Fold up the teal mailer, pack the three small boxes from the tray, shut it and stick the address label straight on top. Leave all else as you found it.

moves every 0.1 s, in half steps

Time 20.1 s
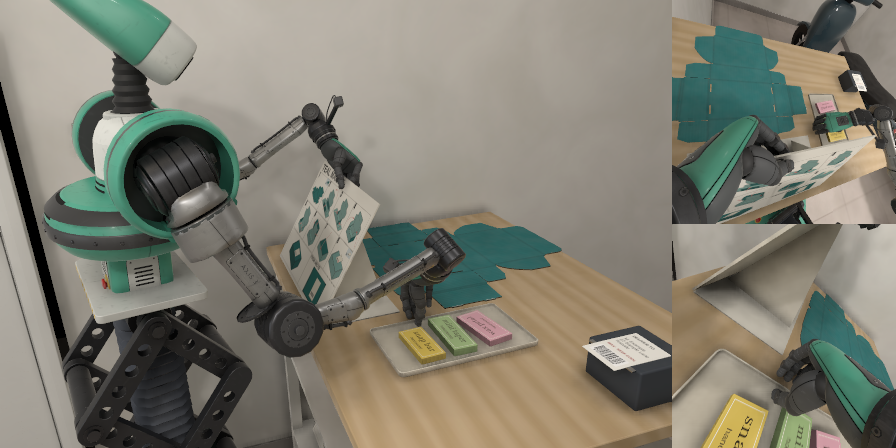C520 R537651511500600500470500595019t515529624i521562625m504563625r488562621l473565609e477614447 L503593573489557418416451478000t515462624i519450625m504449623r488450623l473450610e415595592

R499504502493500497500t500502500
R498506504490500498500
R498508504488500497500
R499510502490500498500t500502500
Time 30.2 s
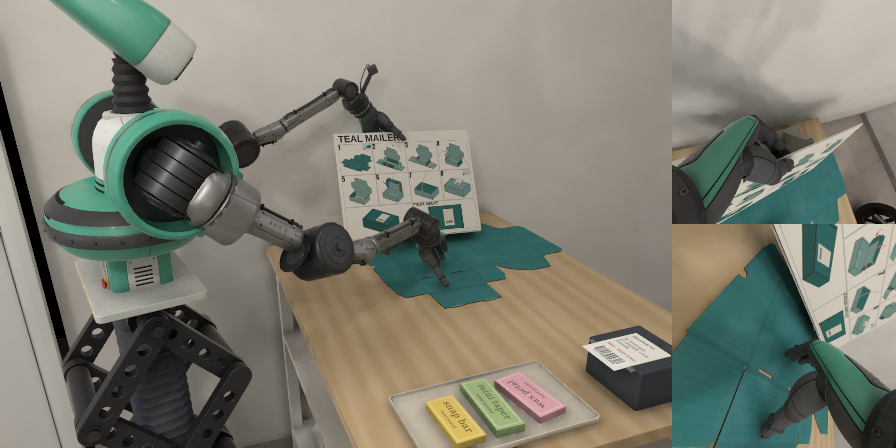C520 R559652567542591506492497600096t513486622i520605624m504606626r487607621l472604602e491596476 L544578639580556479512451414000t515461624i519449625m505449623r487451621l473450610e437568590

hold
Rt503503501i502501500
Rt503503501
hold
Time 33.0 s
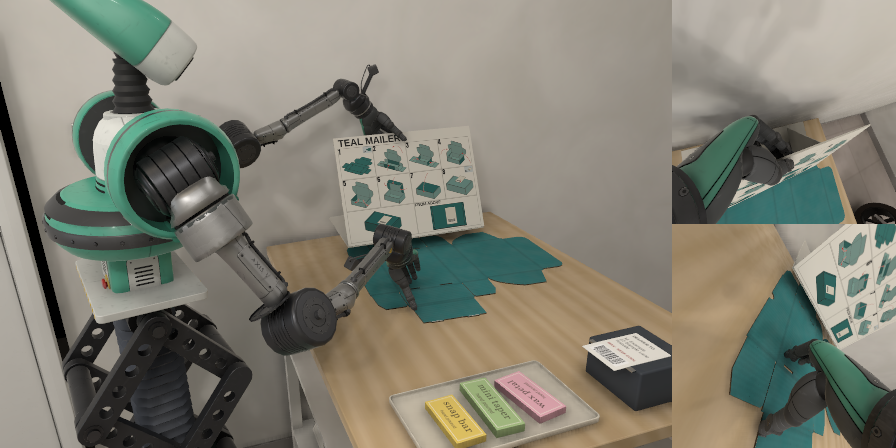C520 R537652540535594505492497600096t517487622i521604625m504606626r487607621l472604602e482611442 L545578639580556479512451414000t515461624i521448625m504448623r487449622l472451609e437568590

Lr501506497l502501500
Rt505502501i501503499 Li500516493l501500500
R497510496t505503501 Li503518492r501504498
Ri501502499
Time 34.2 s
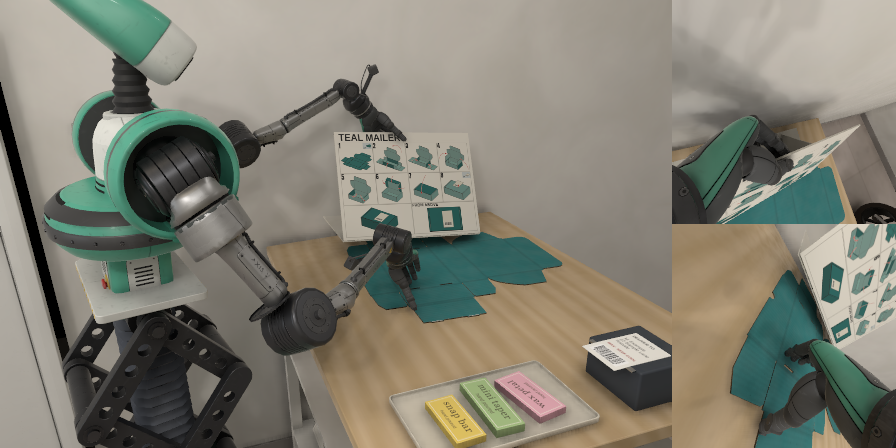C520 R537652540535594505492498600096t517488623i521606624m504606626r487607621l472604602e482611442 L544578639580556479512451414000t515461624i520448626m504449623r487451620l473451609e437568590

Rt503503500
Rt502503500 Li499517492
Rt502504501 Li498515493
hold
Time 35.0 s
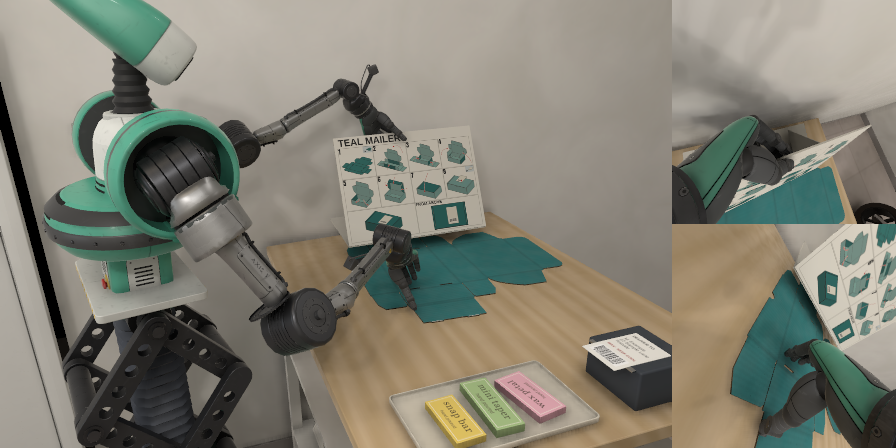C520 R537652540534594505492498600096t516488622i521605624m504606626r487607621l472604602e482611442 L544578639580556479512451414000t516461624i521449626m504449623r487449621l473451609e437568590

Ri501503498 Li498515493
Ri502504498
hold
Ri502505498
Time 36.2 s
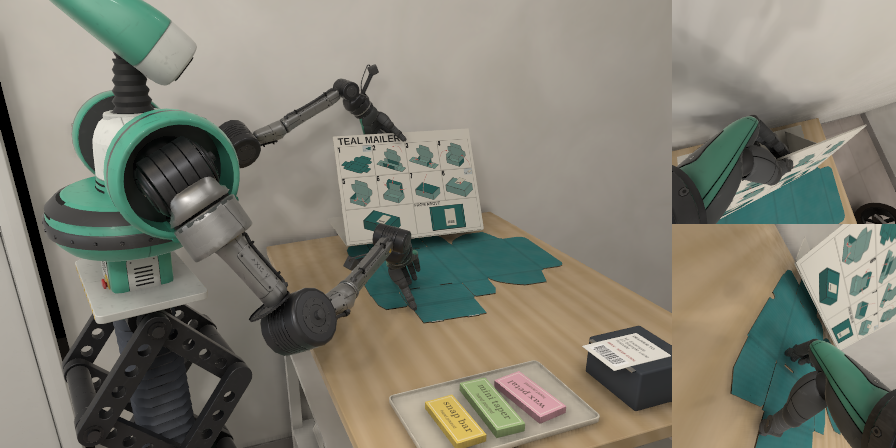C520 R537652540535594504492498600096t516488622i521607624m504606626r487607621l472604602e482611442 L545578639580556479512451414000t514461624i517448625m504449623r487450621l473451609e437568590

Lt504472487i502518492r501503499
hold
hold
Li498515493m500507496
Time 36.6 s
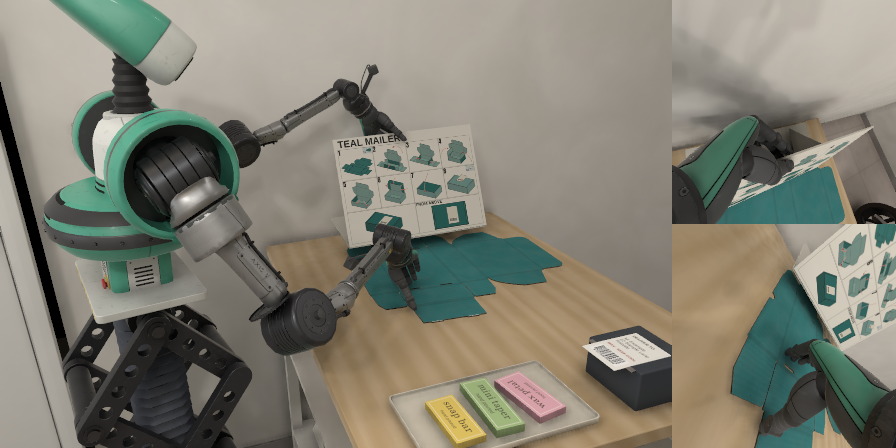C520 R537652540535594504492498600096t516488622i521608623m504606626r487607621l472604602e482611442 L544578639580556479512451414000t515462624i523450625m504449623r488449622l473451609e437568590

Lt504471486i497513494l500501499
hold
Lm501505497
hold
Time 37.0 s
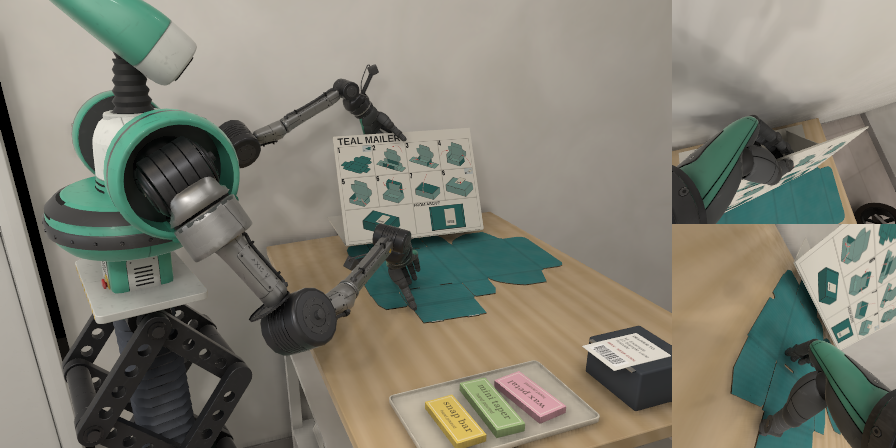C520 R537652540535594504492498600096t516488622i521608623m504606626r487607621l472604602e482611442 L544578639580556479512451414000t515461624i523449626m504449623r488449621l473451608e437568590

Li497515493m501506497l501500500
hold
hold
hold
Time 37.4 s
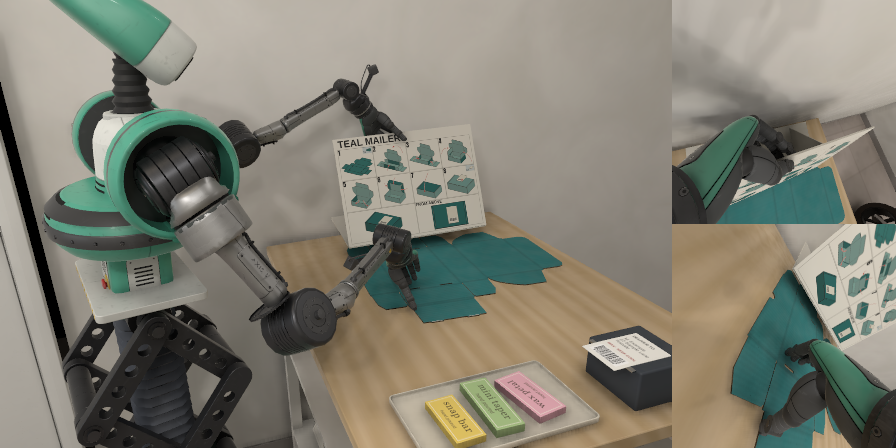C520 R537652540535594504492498600096t516488622i521608623m504606626r487607621l472604602e482611442 L544578639580556479512451414000t515462624i526450625m505449623r488449622l473450609e437568590

hold
hold
hold
hold
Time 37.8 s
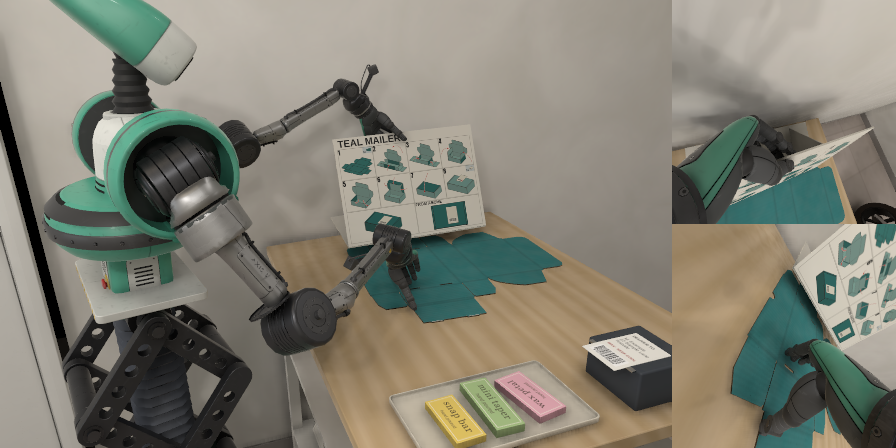C520 R537652540535594504492498600096t516488622i521608623m504606626r487607621l472604602e482611442 L544578639580556479512451414000t515462624i526450625m505449623r488449622l474450609e437568590

hold
Lt505470486i494514493r501505498l501501500
hold
hold
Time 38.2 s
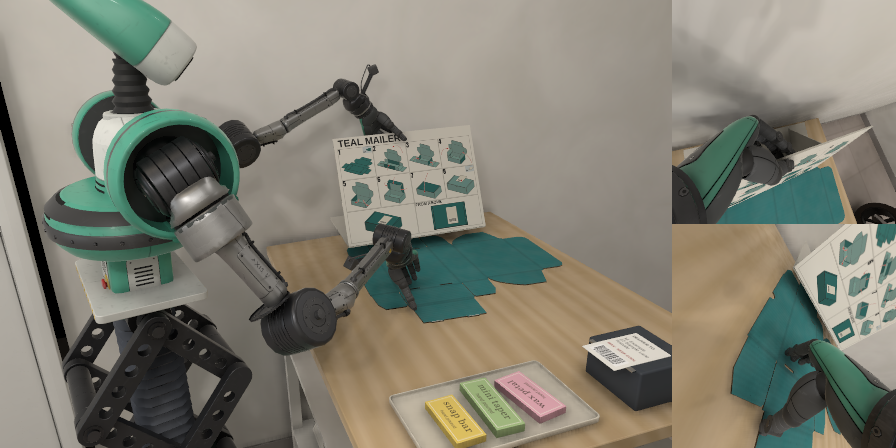C520 R537652540535594504492498600096t516488622i521608623m504606626r487607621l472604602e482611442 L544578639580556479512451414000t515462624i525450625m505449623r488449622l474451609e437568590

R498500499i500504498 Li495516493
R498486499
R501464498517504506500
R502442496536510513500t499500501i500501500 Lt506471486l498500500
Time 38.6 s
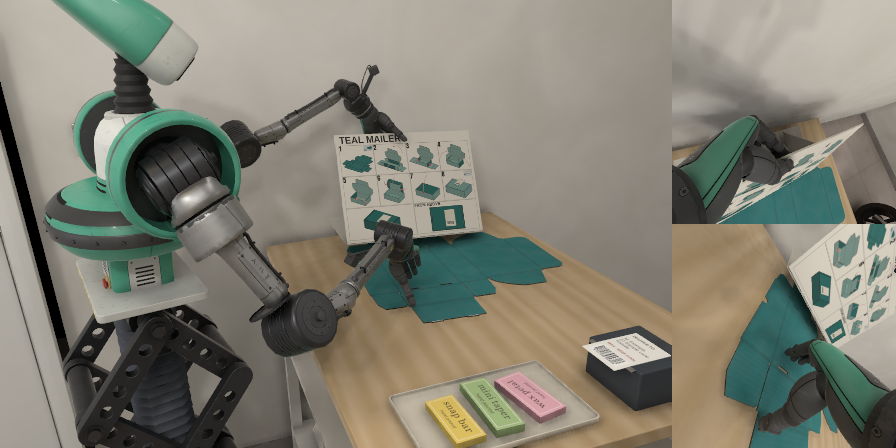C520 R537647540532594511494491599096t519491623i521608623m504606626r487607621l472604602e482611441 L545579639580556479512451414000t515461624i517448626m505449623r488451621l474451609e437568590

R504436502548514516500t497498501i500499501
R509438513551514517500t497497500 Lr500502499l499500500
R516448527551514517500i500498501
R522460539551514518500
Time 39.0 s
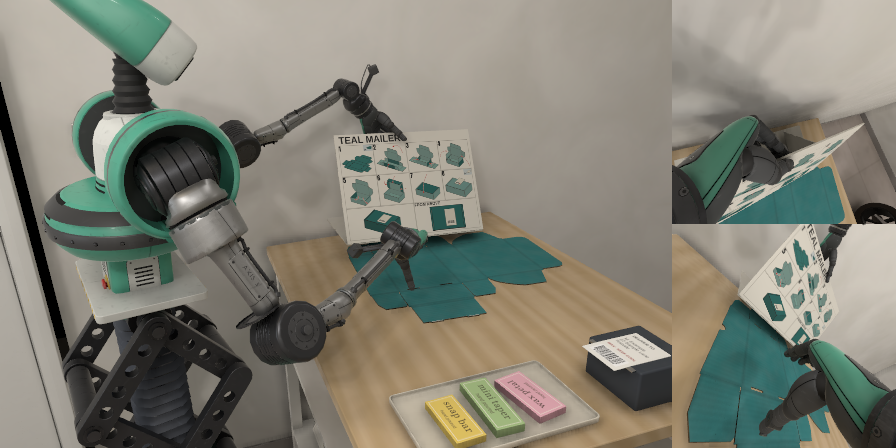C520 R539635545523588541507456590096t516488623i521605624m504607626r487607621l472605602e478613437 L545578639580556479512451414000t515461624i517448626m505449623r488450621l473451609e437568590

R524468547551514518500t499500500e476518537
R524470547551514517500
R518478533538510513500
R507488512517506506500
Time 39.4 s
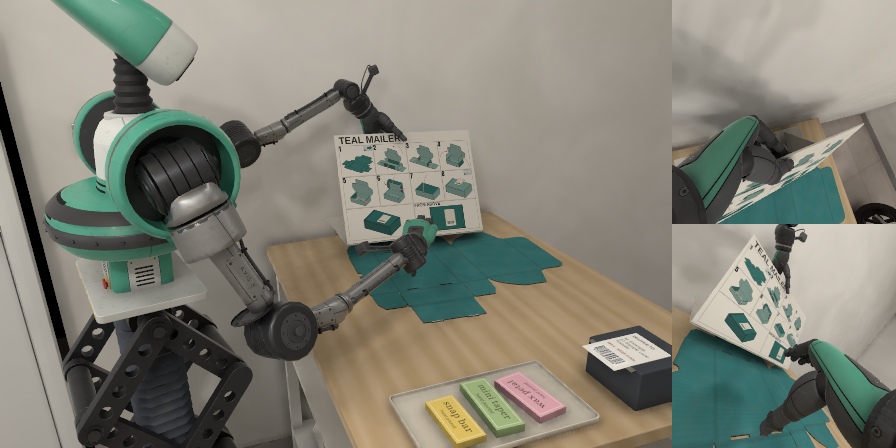C520 R543629554518575564520433572096t515488623i521606624m504607626r487607621l472605602e474616445 L545579639580556479512451414000t515461624i517448626m505449623r488450621l473451609e437568590

R501496503
Lt505472486i503518492
hold
R498500499t509505502i500504498m500501500
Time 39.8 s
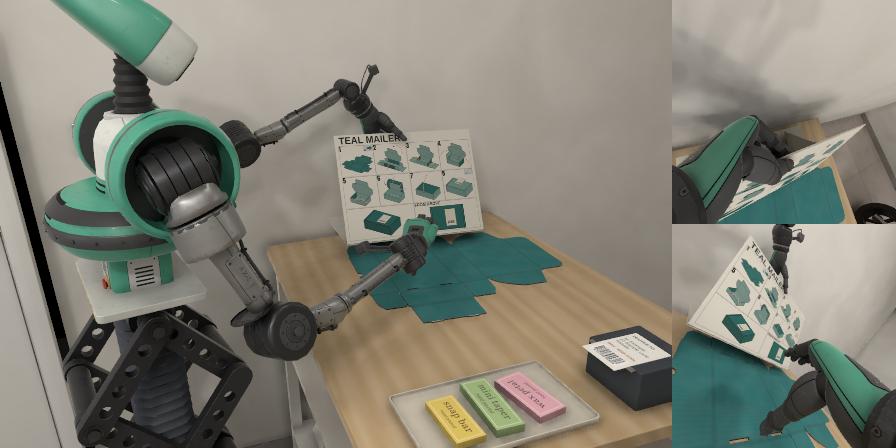C520 R543629554518574564521433571096t515488623i521606624m504607626r487607621l472605602e474616445 L545579639580556479512451414000t515461624i519449626m505449623r488450621l473451609e437568590

Rt540530500i502516492m500510498r500505499l500501500
Rt558560485i503524486m500523495r499512496l497504497
Rt547583465i505528480m501534487r497527486l493509493
Rt505586453i504522480m501534479r496526485l490517485
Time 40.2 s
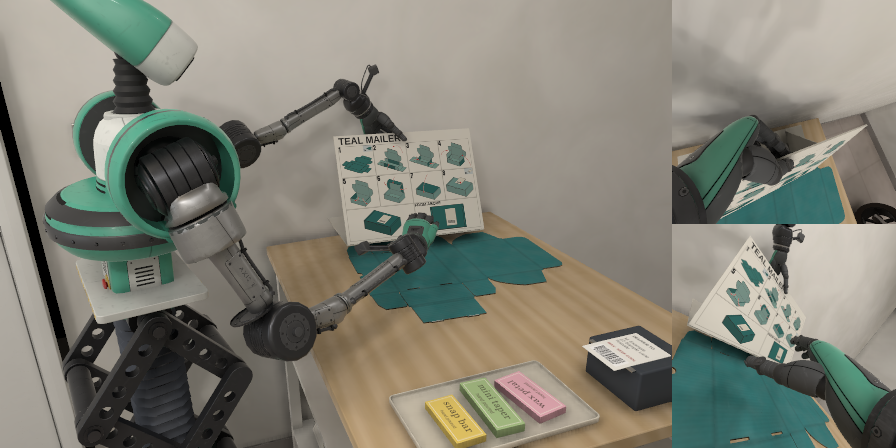C520 R543629554518574564521433571062t580559601i525634607m504637617r485627613l468608600e474616445 L545579639580556479512451414000t515461624i519449626m505449623r488450621l473451609e437568590

Rt482559465r497522484l491516485
Rt483526484i501506493m500509491r498509492l494512487
Rt490507498i498497504m500501500r499505495l497505494
Rt496491507i493473522m499474517r500488509l499500499
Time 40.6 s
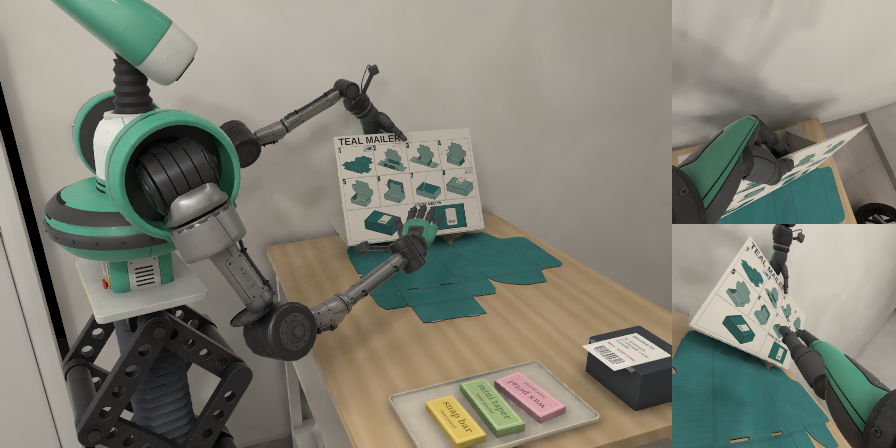C520 R543629554518574564521433571030t560600577i525640601m504651605r483642601l461621588e474616445 L545579639580556479512451414000t515461624i519449626m505449623r488450621l473451609e437568590

Rt490477512i490441531m499421516r503441519l503472515
Rt480464510i493418520m501399478r506406492l512433507
Rt466459499i497436506m503428454r506418458l516424476
Rt466458497m502472460r502460448l511450458
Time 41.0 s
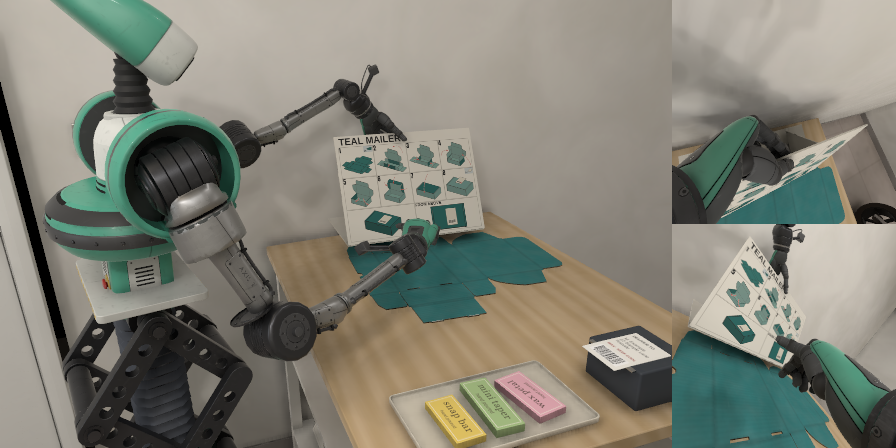C520 R543629554518574564521433571000t554588588i515560627m506546585r489542585l473543584e474616445 L545579639580556479512451414000t515461624i519449626m505449623r488450621l473451609e437568590

Rt469457495r501491473l507485466
Rt472459492i500494499r501499493l503499488
Rt472458490i499494499m500499498r501500496l501500495
R498528510t473458490m500499498l500501497
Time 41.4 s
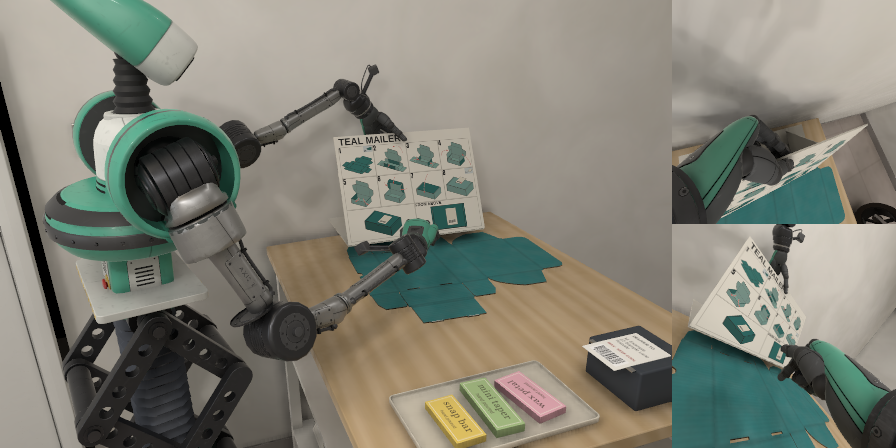C520 R543629554518574564521433571000t539589597i515558627m506544578r490539569l478538562e474616445 L545579639580556479512451414000t515461624i519449626m505449623r488450621l473451609e437568590

R495566524t487457484i498496499m500499498r500501497l500501498
R491592533i498497499m500500497e495502533
R492596536t496487499i497503501e505496531
R495576524t496488500i496505501e508494526
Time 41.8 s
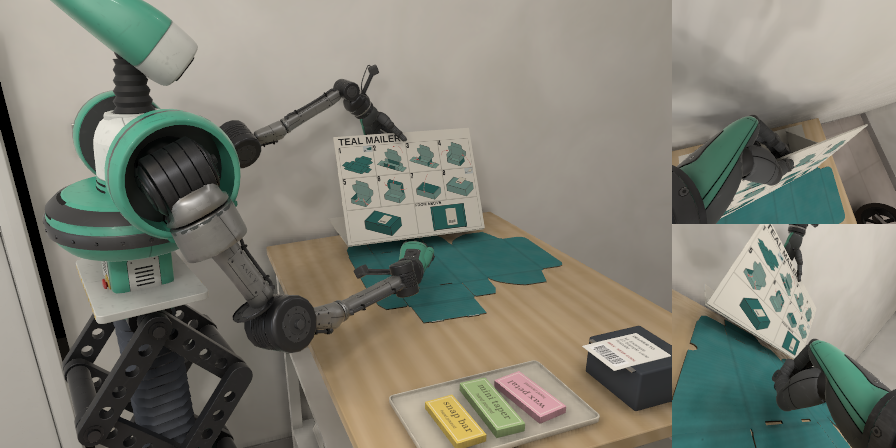C520 R542648561518574564521433571000t532556581i519539621m506543574r490540566l478539560e473616451 L545579639580556479512451414000t515461624i519449626m505449623r488450621l473451609e437568590

R498546508t496488501e500498518
R498526499i495510502e495500511
R496524498t496488502i494512503e495502511
R498520499i495508501
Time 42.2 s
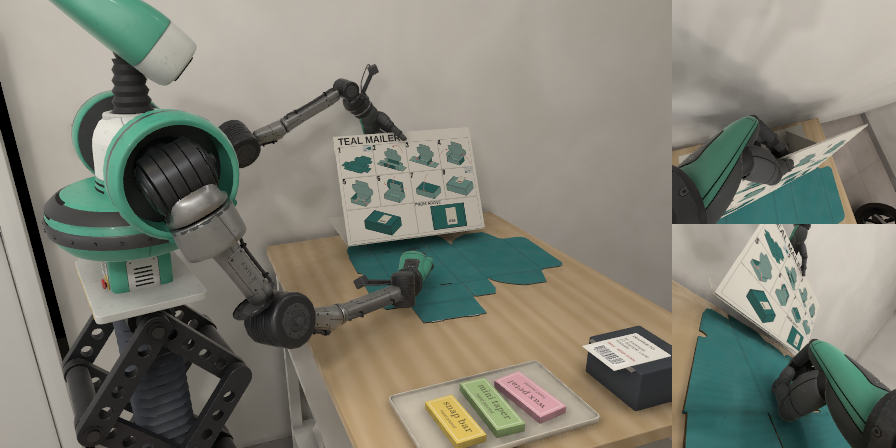C520 R541652561519574565521432571000t528544582i518547622m506543574r490540566l478539560e473616454 L544578639580556479512451414000t515461624i519449626m505449623r488450621l473451609e437568590

Rt498496500i496506502
R501516503t498498499i496505503
Rt498499499i497502502
Rt497500499 Lt504472487r500502499
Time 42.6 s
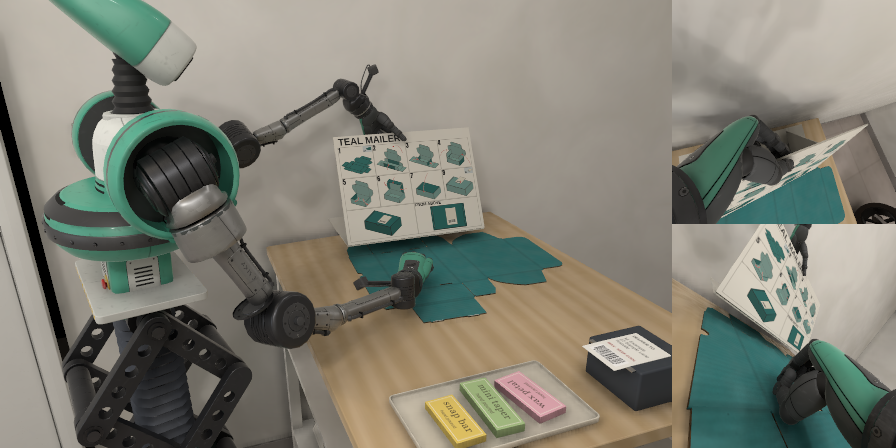C520 R541653561518574565521433571000t526543581i516554626m506543574r490540566l478539560e473616455 L544578639580556479512451414000t515461624i519449626m505449623r488450621l473451609e437568590

R500510500t497500500i498498499
Rt497501500i498496499
R496510494t497501499i499495498
R488510483t496501499i500493498
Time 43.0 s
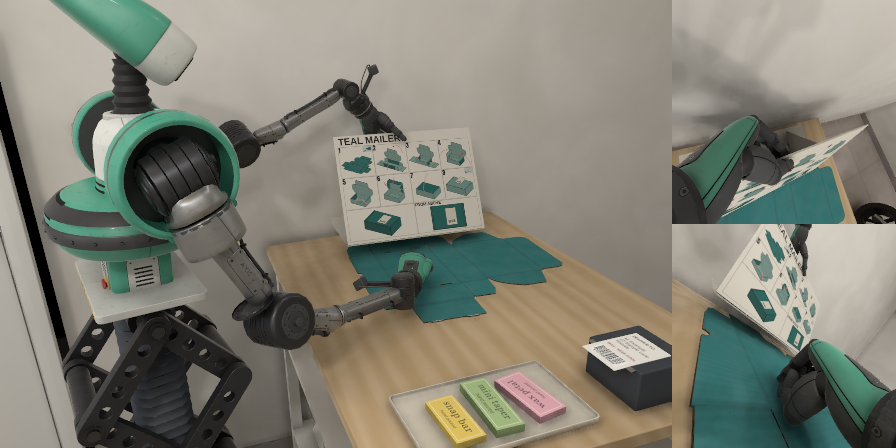C520 R541653561519574565520433571000t522544580i516555626m506543574r490540566l478539560e473616454 L545578639580556479512451414000t515461624i519449626m505449623r487449621l473451609e437568590

R478510472498496499500t498500500i501490497
R471508462t500500501i501488496
R466508455499496502500t501500500i502486495
R463508452499496502500i502486495
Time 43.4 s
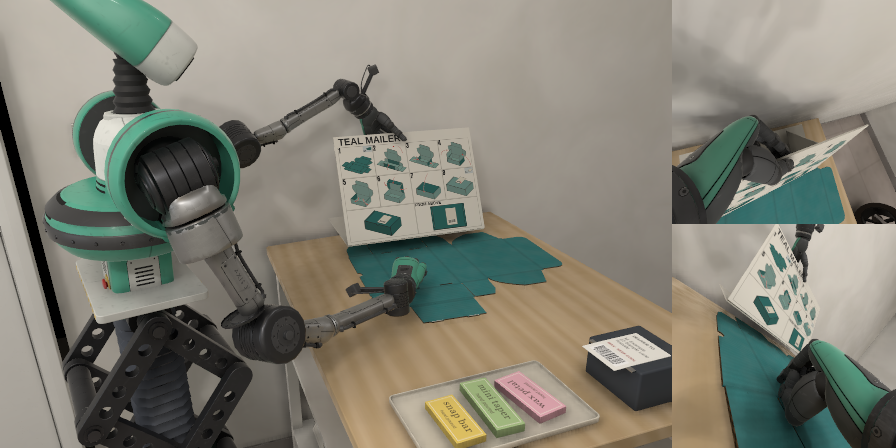C520 R536653554517573566519432571000t521544581i517552626m506543574r490540566l478539560e469619447 L545578639580556479512451414000t515461624i519449626m505449623r487449621l473451609e437568590

R463510452497494501500i502489495
R466512455497494501500i502490496
R470514461497494501500i502491496
R473514468
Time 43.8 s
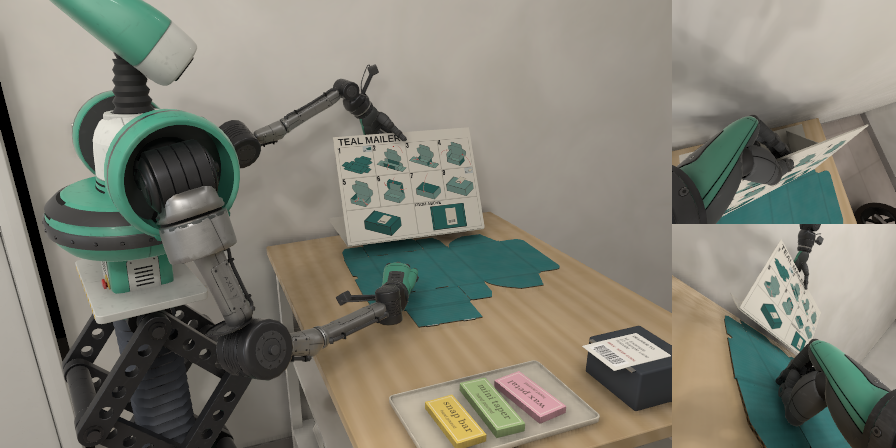C520 R530653547516573566517432572000t521544580i517549625m506543574r490540566l478539560e464620438 L545578639580556479512451414000t515461624i519449626m505449623r487449621l473451609e437568590

R481514475
hold
hold
hold
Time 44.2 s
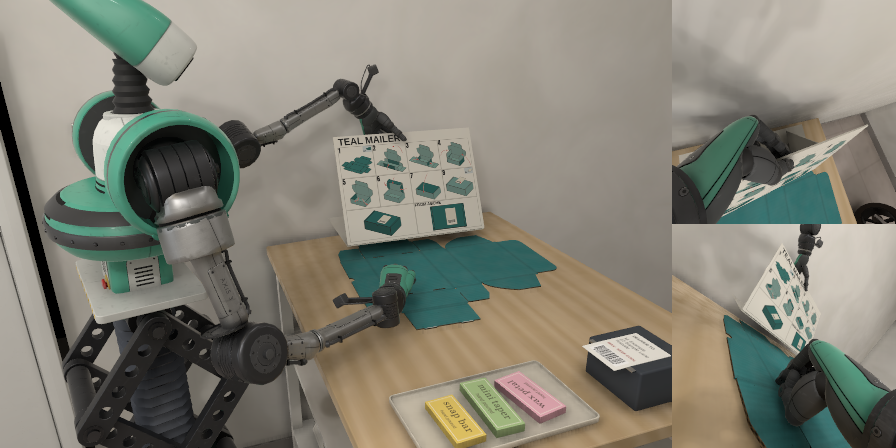C520 R528653544516573566516432572000t521544580i518549625m506543574r490540566l478539560e462620435 L544578639580556479512451414000t515461624i519449626m505449623r487449621l473451609e437568590

R495498496
R495484496
R498472495496502503500i501492497e518488471
R503464495496508505500i500498499e524484467 Lt503472486i500518491
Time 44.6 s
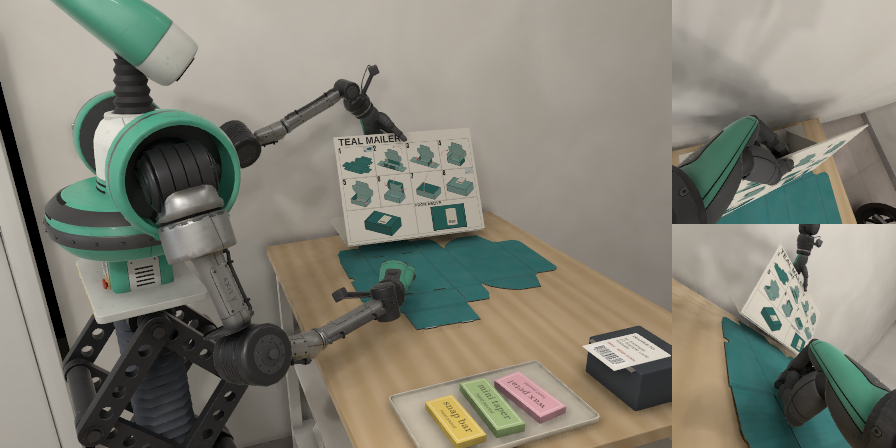C520 R528649543515575564518434573000t521543581i519542622m506543574r490540566l478539560e464619432 L545579639580556479512451414000t515461624i519449626m505449623r487449621l473451609e437568590

R503460495495510506500i499504501e522484468
R503462495492512507500i499505502e516486476 Li500516492
R508466493491518509500i499505502e504494486 Li498512494
R512468493488524512500i500502501
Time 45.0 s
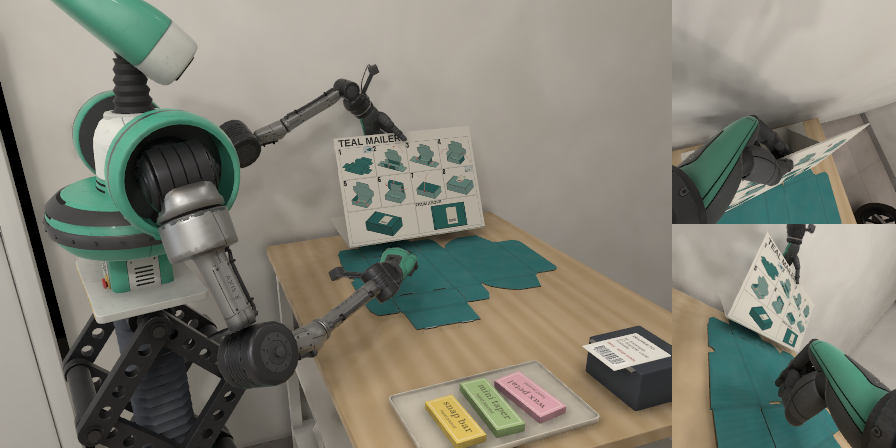C520 R529643542517579559528439574000t521544580i518546624m506543574r490540566l478539560e467616427 L545578639580556479512451414000t514461624i519449625m505449623r487449622l473451609e437568590

R514472489487526514500i500501500 Lt504472487i500517492
R520472485484530515500 Li498515494
R535478477479540521500
R550482468475552526500e485514566
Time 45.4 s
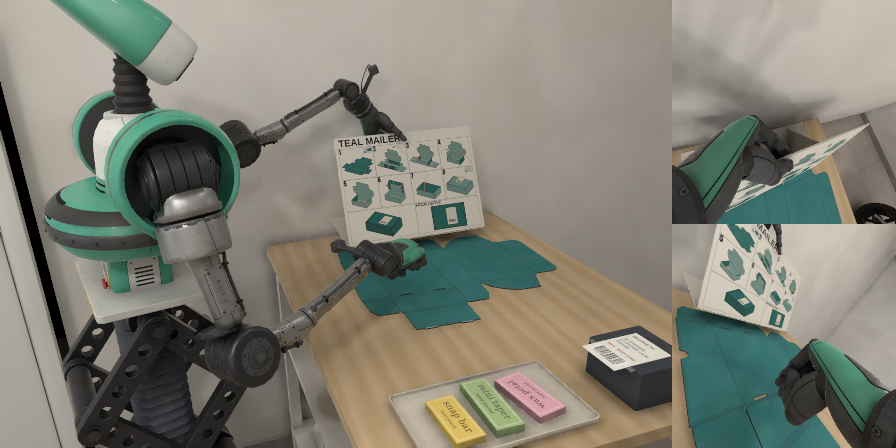C520 R535637537518588543555455570000t521544580i518547624m506543574r490540566l478539560e459621436 L545578639580556479512451414000t514461624i518448626m505449623r487449622l473451609e437568590

R559484464471558528500i500499500e524500549 Li500518491
R561486464469558528500e555486539 Li501519491
R562486463469558529500i499500500e563480549 Li500517492
R564486464470556530500e573470552 Li498512495m500505498
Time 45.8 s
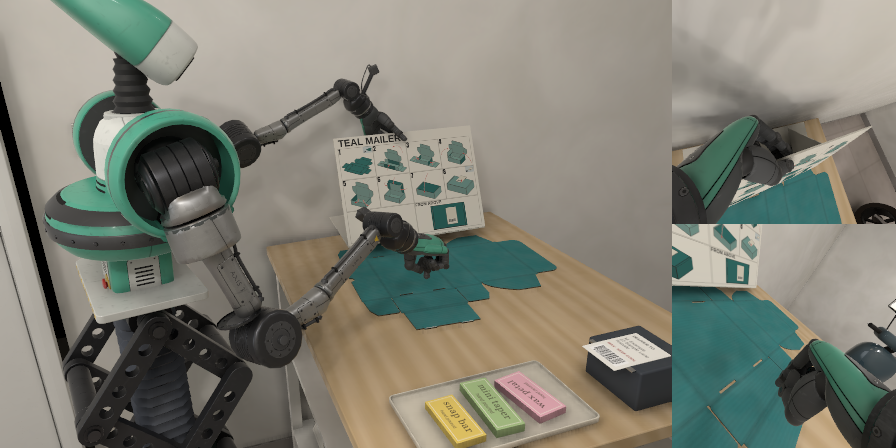C520 R548635529511598517586482547000t521544580i517546624m506543574r490540566l478539560e467619446 L545578639580556479512451414000t515462624i521449625m505449623r487449622l473451609e437568590

R561488464470556530500i500501500e585460549
R557488467472552527500e585452544
R537492478481534517500 Li498514494m500506497
hold
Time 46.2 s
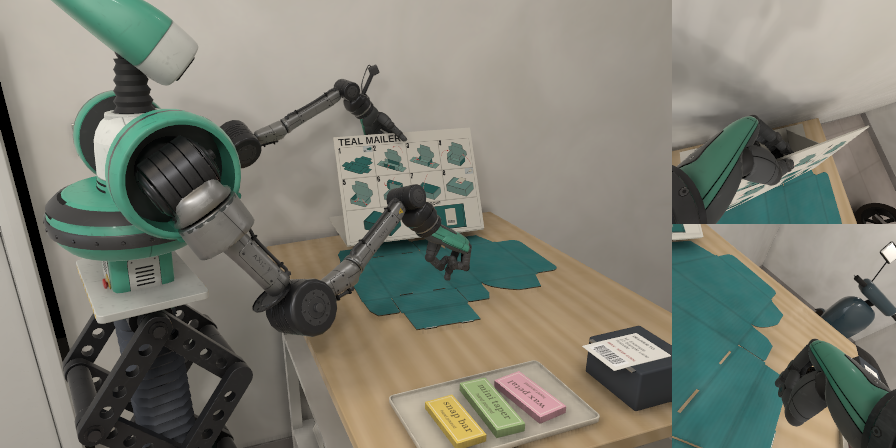C520 R557634523497600500598503521000t521544580i518545624m506543574r490540566l478539560e482611454 L545579639580556479512451414000t515461624i522449626m505448623r487449622l473451609e437568590

R499500497497502501500i500502501
hold
hold
Rt500500508i499509503m500500504r500500501
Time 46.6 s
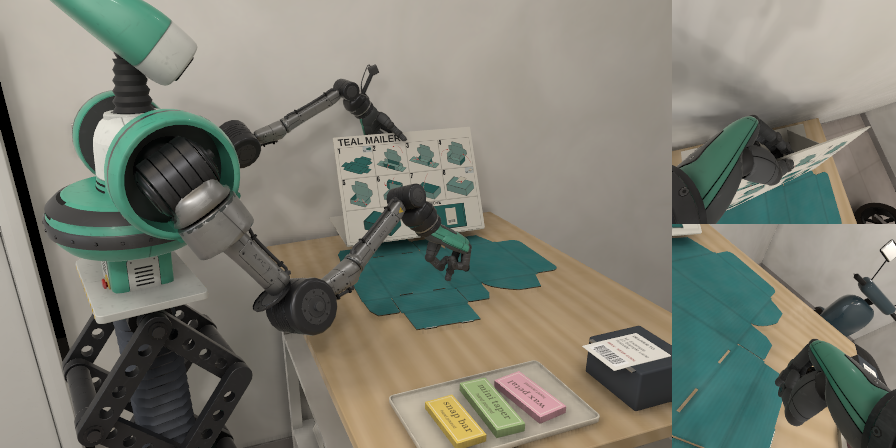C520 R557634523498600500598502521000t521544580i518548625m506543574r490540566l478539560e482611455 L545578639580556479512451414000t515461624i523449626m504448623r487449622l473451609e437568590

Rt498493527i499522504m499503520r500498513l500498505
R500498500t496470542i501542503m498523542r498510539l500500526
Rt495447533i503549498m498555544r497547553l497525546
Rt496452515m499552528r496564539l493560537
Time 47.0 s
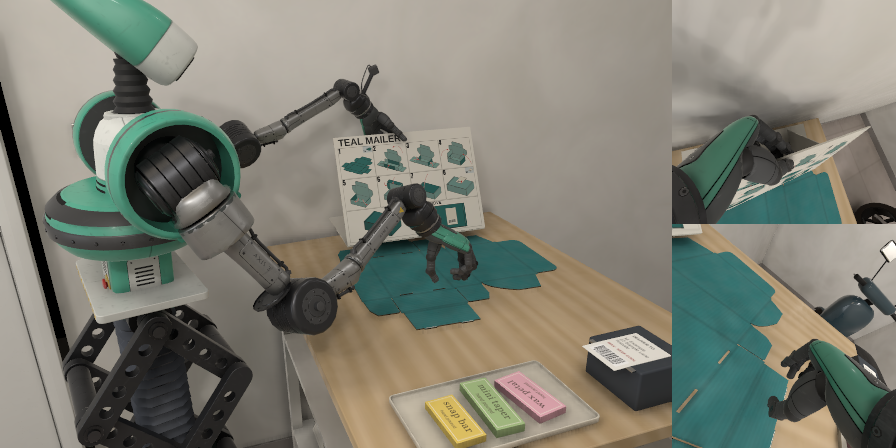C520 R557634523498600500598502521065t516506625i519592628m504580623r487566618l475549600e482611455 L545579639580556479512451414000t515461624i523449626m504448623r487449622l473451609e437568590

Rt498474501i503521495m500535508r499547516l494562515 Lt504472487r501504499l501501499
Rt499490498m500517500r501522500l498536497
Rr501511498l501512495
Rl501505498
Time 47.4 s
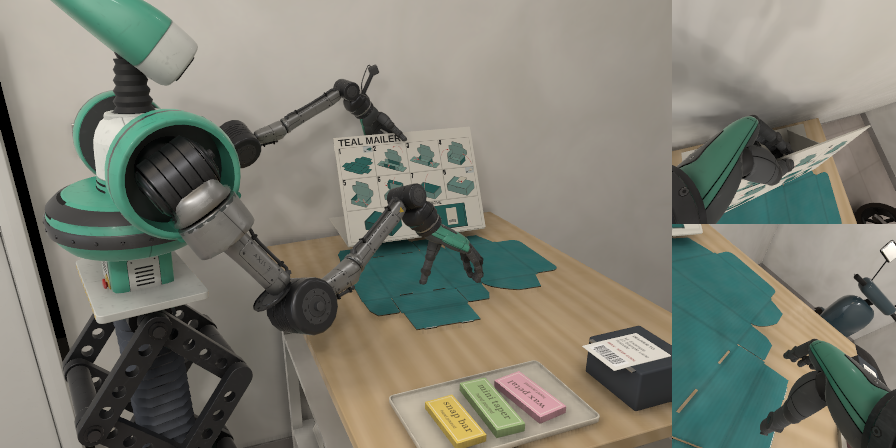C520 R557634523498600500598502521096t515489623i521602626m504606625r487604622l472600604e482611455 L545579639580556479512451414000t515461624i523449626m504449623r487449622l474451608e437568590

Rl500503499
Rr500501500l500501500
Rl500501499
R500504500t500508501i500499500m500496500r500495500l500499501
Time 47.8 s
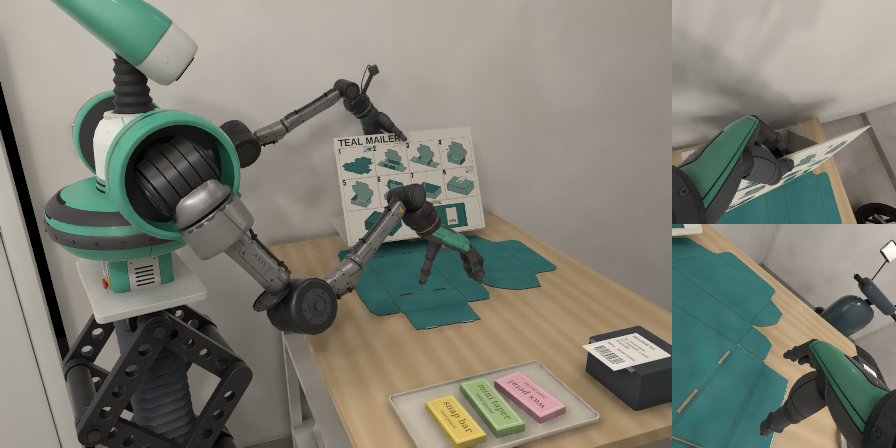C520 R557634523498600500598502521096t515488623i521601626m504606625r487607622l472602603e482611455 L545579639580556479512451414000t515461624i523449626m504449623r487449622l474451608e437568590

R506514501t500509501i500493500m500491500r500490500l500495503 Lt504472487r501505498l500499500
R511524501t500508501i500492500m500488500r500488500l500495503
R514530502t500506500i500494499m500490500r500495500l500493504
R514530502t500506500i500499499m500495500r500495500l500497502
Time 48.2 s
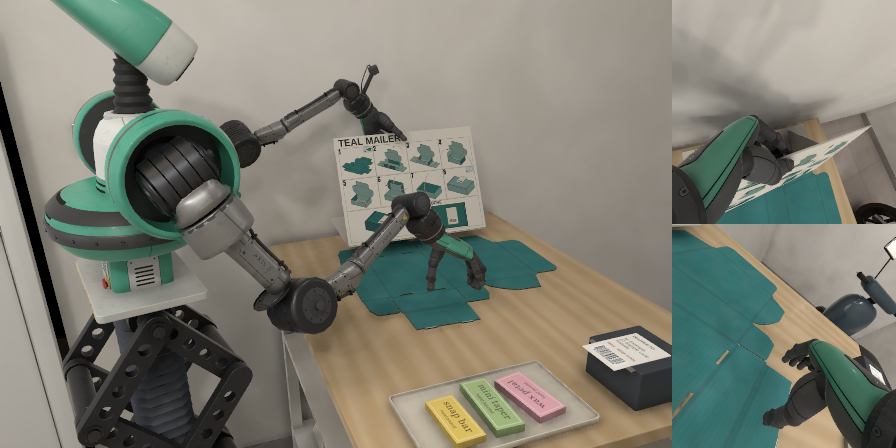C520 R559638523497600499598503521080t515498624i521592626m504594625r487595622l472596606e482611455 L545579639580556479512451414000t515461624i523449626m504449623r487449622l474450608e437568590

R514530502t500503500i500502499m500499500l500497501
R513530501t500510501i500496500m500497500r500497500
R512530503t500501500i500498500m500499500
R512526503m500499500
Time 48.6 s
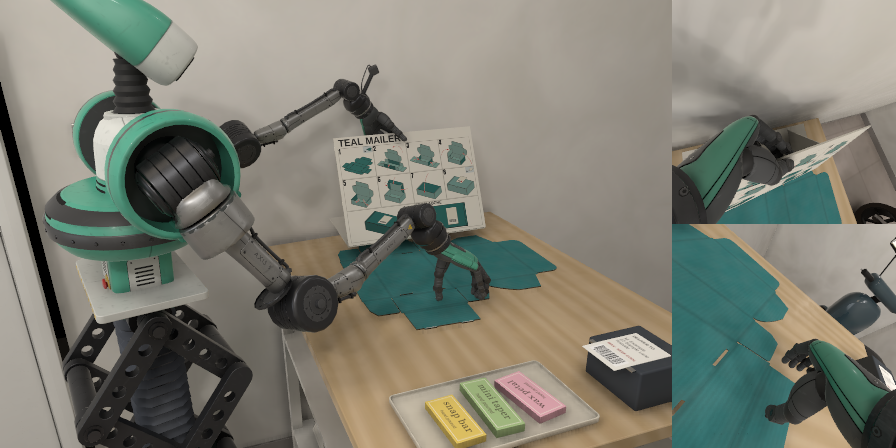C520 R562645524497600499598503521071t515505625i521590625m504591625r487592622l473590609e483610456 L545579639580556479512451414000t515461624i523449626m504449623r487449622l474450608e437568590

R506514501
R503504499
hold
hold
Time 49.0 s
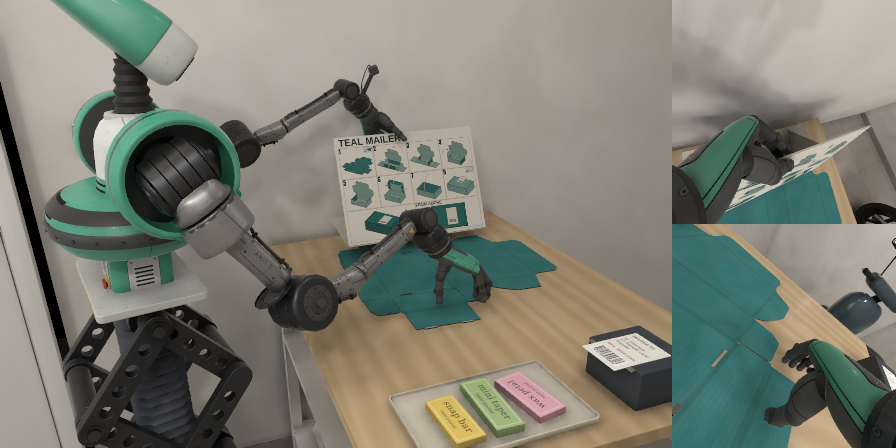C520 R563647524498600500598502521074t515503624i521591625m504591625r487592622l473590609e483610457 L545579639580556479512451414000t515461624i523449626m504449623r487449622l474450608e437568590

hold
hold
R498498499
Lt505472487i497515493l499499501
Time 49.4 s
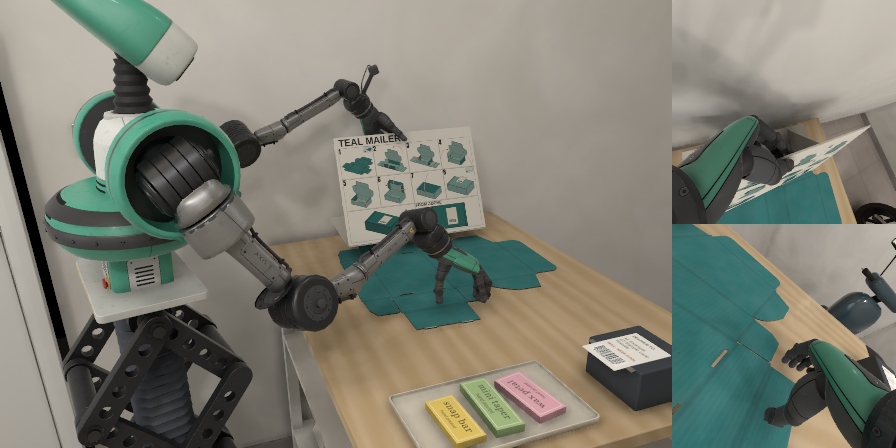C520 R563647524498600500598502521074t515503624i521591625m504591625r487592622l473590609e483610457 L545579639580556479512451414000t515461624i523449626m504449623r487449622l474450608e437568590

hold
Li495513494r501505497
Li493510495r501506497l500501500
hold
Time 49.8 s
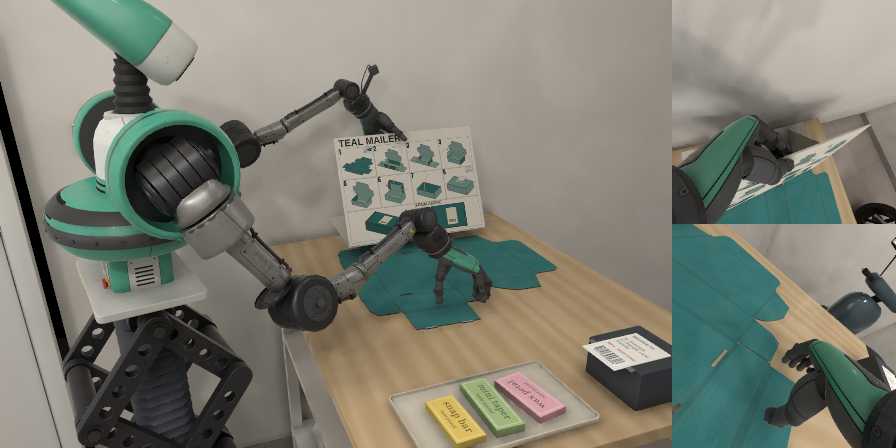C520 R563647524498600500598502521074t515503624i521591625m504591625r487592622l473590609e483610457 L545579639580556479512451414000t516462624i522449626m504449623r488449622l473449609e437568590

R497510496 Li497515493r501505498
R495524496
R494528495 Li497518492l500501500
R496520498
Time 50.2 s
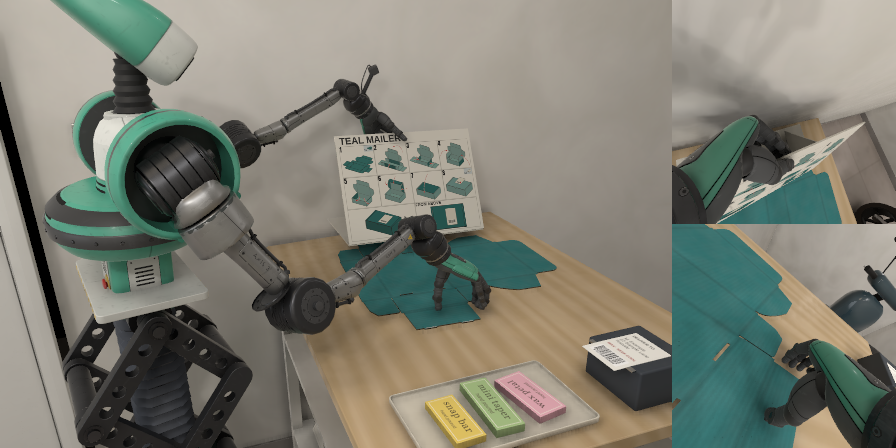C520 R562650524498600500598502521074t515503624i521591625m504591625r487592622l473590609e482611456 L545579639580556479512451414000t516461624i520448626m504449623r488450622l473450609e437568590

R498514499
R500512500
R494512499
R488512497
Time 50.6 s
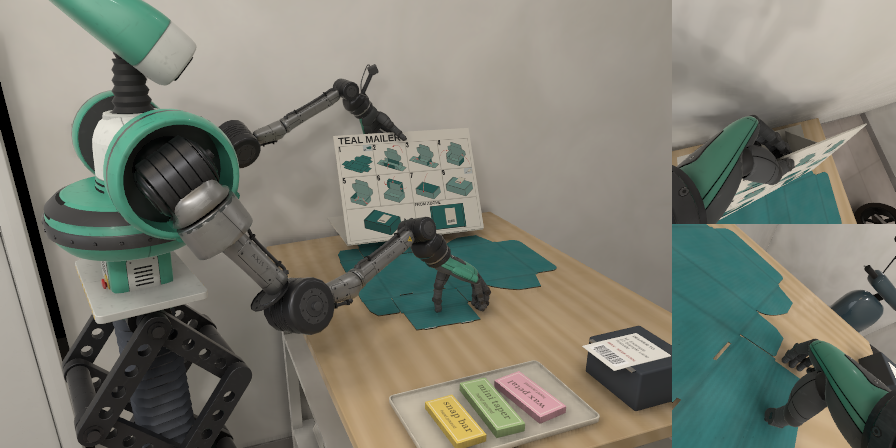C520 R562652524498600500598502521074t514502624i521591625m504591625r487592622l473590609e481611456 L544578639580556479512451414000t516461624i521448626m504449623r488450622l473451609e437568590

R488512497
hold
Rt501497500
Rt501496500
